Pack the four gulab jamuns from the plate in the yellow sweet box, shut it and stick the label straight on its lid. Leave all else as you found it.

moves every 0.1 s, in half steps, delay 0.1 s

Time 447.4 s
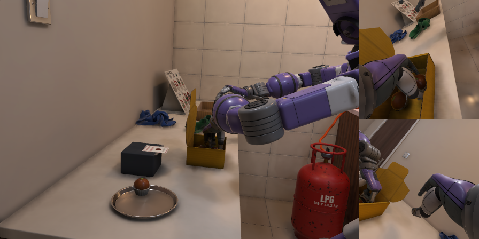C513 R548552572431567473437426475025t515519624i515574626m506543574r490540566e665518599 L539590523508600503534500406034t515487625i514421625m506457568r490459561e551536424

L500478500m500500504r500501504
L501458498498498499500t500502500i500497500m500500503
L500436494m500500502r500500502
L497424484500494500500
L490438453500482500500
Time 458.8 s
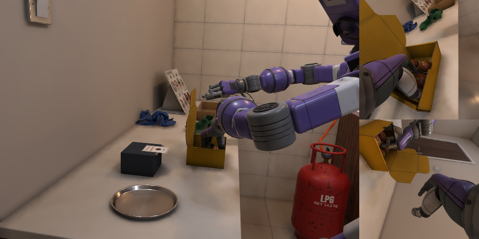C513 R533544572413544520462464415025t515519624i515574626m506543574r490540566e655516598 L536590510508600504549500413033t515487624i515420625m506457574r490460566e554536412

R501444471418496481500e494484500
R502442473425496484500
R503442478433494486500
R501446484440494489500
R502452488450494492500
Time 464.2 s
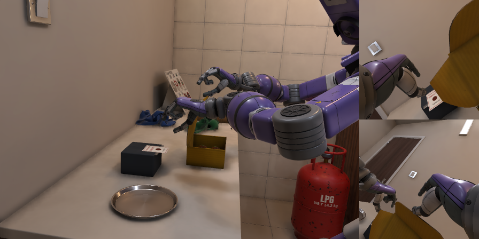C513 R524530516425553461453415476022t516521624i515574626m506543574r490540566e631542582 L496554483439577520573564476024t515480625i515426626m506457574r490460566e562533394

R527556496
R523552495
R518548497t499497500
R523538499t499497500
R535528501
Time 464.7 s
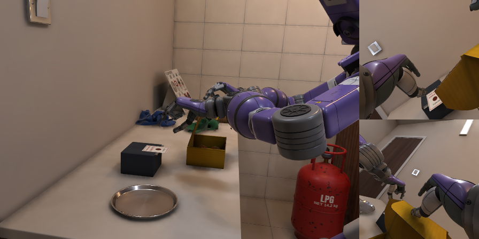C513 R530543515425553460453415476026t516518625i515574626m506543574r490540566e639552579 L496554483439576520573564476024t515480625i515426626m506457574r490460566e562533394

R558516509t499497500
R576508519500502500500t499498500
R563498552502508494500t499499500
R531494584503516490500t500503500
R506492603502522488500
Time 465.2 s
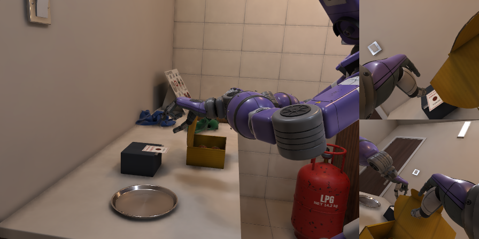C513 R545547520425554463451416477028t515515625i515574626m506543574r490540566e654555583 L496554483439576520573564476024t515480625i515426626m506457574r490460566e562533394

R491498604502524486500t500503500
R475500601503526484500
R461506599504528482500
R449512593504530482500e471472512
R440516581506528483500e456480505
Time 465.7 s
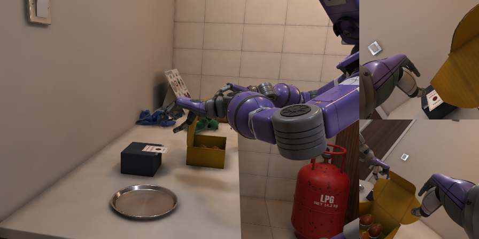C513 R541547547426565481436424487025t515519625i515574626m506543574r490540566e660546590 L496554483439576520573564476024t515480625i515426626m506457574r490460566e562533394

R423516563505526485500e434494491 Le498494499
R410518542502522486500e415502476
R403520521504518489500e408506466
R406518509502514492500e410504460
R429514500501510496500e432504465
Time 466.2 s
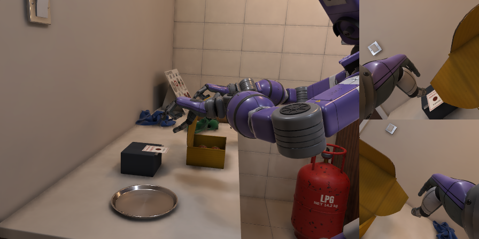C513 R521552563434575498425434500025t515519625i515574626m506543574r490540566e642543586 L496554483439576520573564476024t515480625i515426626m506457574r490460566e562533394

R450510498501508496500
R473506498
R490500499
hold
hold
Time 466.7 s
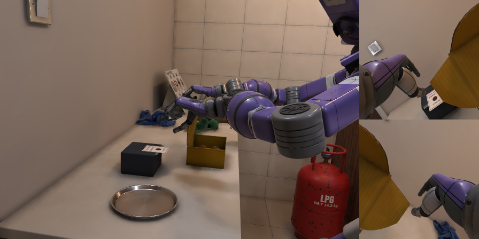C513 R510554563436577502423436503025t515519625i515574626m506543574r490540566e631543581 L496554483439576520573564476024t515480625i515426626m506457574r490460566e562533394

hold
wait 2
R504500482502500501500 L509502518
R507502466 L517502533
R515502467 L524502531
R523502476 L530502518
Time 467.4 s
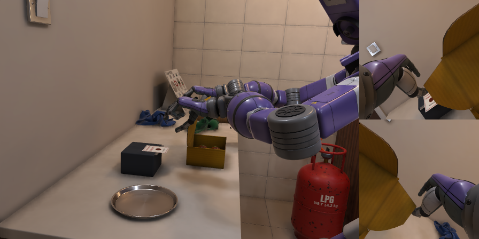C513 R511554559436577502424436503025t515519625i515574626m506543574r490540566e631545580 L498554488439577520573564476024t515480625i515426626m506457574r490460566e561534396

R528502480 L532502511
R526502477t501498500i500502500 L532502511t501501500i500499500
R523502474 L531502514t503503500i500497500
R521500473t504498500 L530500516t504501500i500499500
R522500471t504496500i500503500 L530500518t504505500i500496500
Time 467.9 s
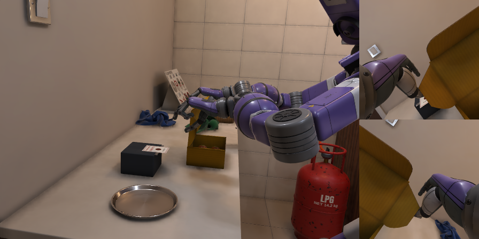C513 R517555553436577502424436503028t513517625i515576626m506543574r490540566e635549580 L506555490439576521572565476027t513482625i515424626m506457574r490460566e561537398

R519500468t504497499i500502500 L530500523t503503500i500498500e491508522
R514500465500498500500t503495499i500504500 L527500528500502500500t503507500i500495500
R510498463500494500500i500502500 L523498533500504500500t502504500i500498500
R504498463500490500500t501494500i500505500 L516496535500510500500t502506499i500496500
R500498466500486500500 L510496533500514500500t501505499i500497500
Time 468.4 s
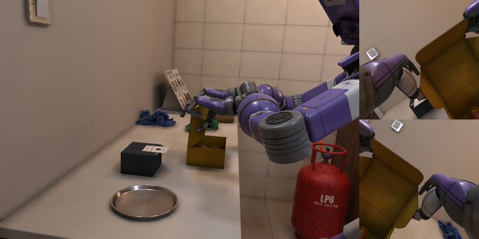C513 R521554545436577501423436500036t517511624i515580626m506543574r490540566e636552578 L513554497440577522572564474036t516489624i515420626m506457574r490460566e559539403

R499498479t500497500 L505496518500510500500
R498498493500496500500 L502498507t500501500
hold
Rt501501501 Lt501498501
Rt501502501 Lt501497501
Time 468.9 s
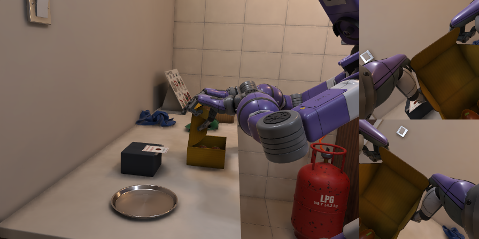C513 R521554541436576497424436496042t515507624i515584626m506543574r490540566e635551578 L514554501441576525570564470042t515494624i515417626m506457574r490460566e558539405

R505502497500496500500t500502501e506492508 L506504500500504500500t500494501i500502500
R515510494500486500500t501511500i501491500m500500499r500500499e518482521 L517512499500514500500t501490500i501509499m500500499r500500499
R526518492500474500500t502522497i502479497m500500497r500500497 L528518499500524500500t502480498i502520497m500500497r500500497
R530524491500468500500t503535492i503467492 L532524498501530498500t504466492i504533491
R532526492498466499500t503531491i503472491m500500497r500500497 L534528499501532498500t503469492i503527492m500500497r500500497
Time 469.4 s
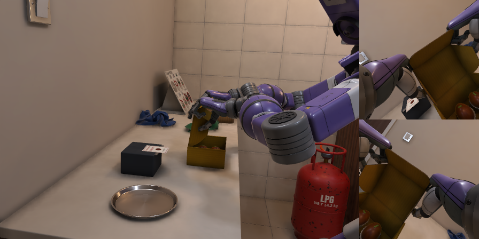C513 R525557539436576489425436486018t514523623i516568624m506543572r490540564e638548582 L518556501444577532566564461019t514478624i517433624m506457572r490460564e560538401

R530530493498466499500t502516496i501487496m500500497r500500497 L530530497502532501500t502484496i501512497m500500497r500500497
R527532494498468499500t502506499i500496500 L528532497502532501500t502495499i499503500
R523536495500472500500t502498502i500504503m500500501r500500501 L524536497501530498500t502503501i499496502m500500501r500500501
R518536497500478500500t501488504i499514504m500499503r500500504 L520538498501522498500t501513503i498486504r500500504
R513536498t501483503i498518503m500499504r500500505 L515536499500512500500t501517504i498482504m500500502r500500505
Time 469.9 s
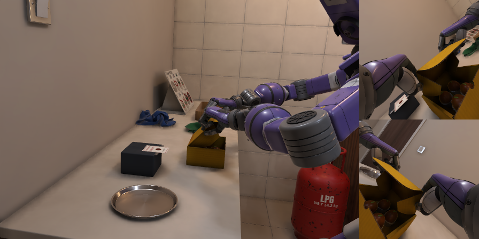C513 R532564537441576472432435467001t514535622i517558623m506543570r490540562e643534591 L526564500455577546554564445001t514465621i517442622m507457570r490460562e566536390

R511524504499496497500t501489502i498510502m500500502 L511528497500506500500t501515503i498484503m500500502e506504496
R511502512t501488501i499508501m500501502 L507516498t501510501i499490500m500500502
R510472520502502494500t501488500i500507500 Lt501506500i500495500m500500502
R517450514504510489500t500493500 Lt501502500m500500502
R522430505506516483500t500499500i500502500 Lt500498500
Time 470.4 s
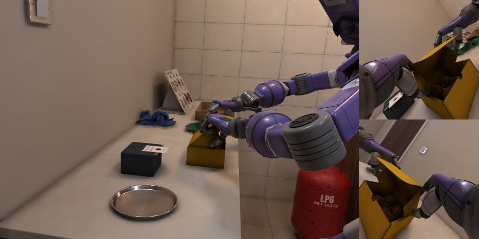C513 R535564540444578471430437465032t515514624i515577626m506543574r490540566e644528593 L528569500457576548551564443030t515484624i514421625m507457573r490460566e567536388

R525422495506520477500t500502500 Lt500497500i501502500
R522426484506522475500t500502500 Li501501500
R519444466507524473500 Lt501482497i502518497m500500498r500500498
R513466447509526473500 Lt503468491i504533491m500500497r500500497
R505480432509526473500e421478472 Lt504465487i505536487m500500497r500500497
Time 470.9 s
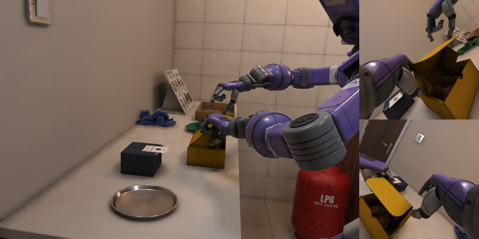C513 R541548536458589485413455478031t515515624i515578626m506543574r490540566e644521595 L528569500457576548551564443015t515473623i516429625m507457573r490460565e567536388

R498494423509524473500e404480458 Lt502485495i502516495m500500497r500500497
R491504417508522475500e399482448 Lt500496500i497504500m500500497r500500497
R488514422507520479500e407488442 Lt499525507i493479506m500500504r500500504
R489512437505516485500 Lt500525506i497479505
R493508464 Li498483503m500500502r500500504
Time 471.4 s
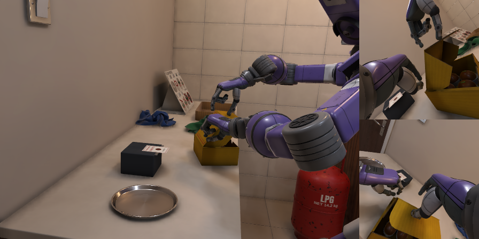C513 R541548517476597498403476494031t515515624i515578626m506543574r490540566e621517583 L528569500457577548551564443006t515468623i516437624m507457572r490460564e567537388

R497504489501502496500 Lm500499501
L499500502
R499502502500500500500
hold
Rt500501500
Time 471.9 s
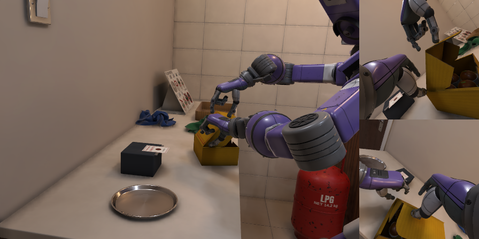C513 R540549514478598499402478496031t515515624i515578626m506543574r490540566e616516579 L528569500457577548551564443025t515481625i515426625m507456574r490460566e567537388

R500500500
R499500496
R498502493501502498500 L498500499
hold
hold
hold
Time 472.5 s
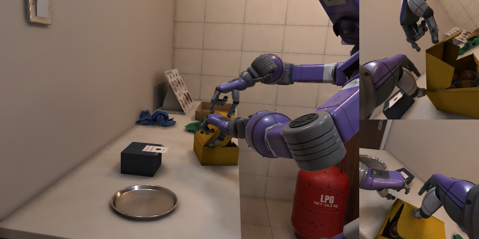C513 R540549513479598499402479497030t514515624i515578626m506543574r490540566e615516578 L528569500457577548551564443025t515481625i515426625m507456574r490460566e567537388

L518492504498498499500
L537482508
L551476512499498502500
Rt501500500 L551478512499496502500
L543488510
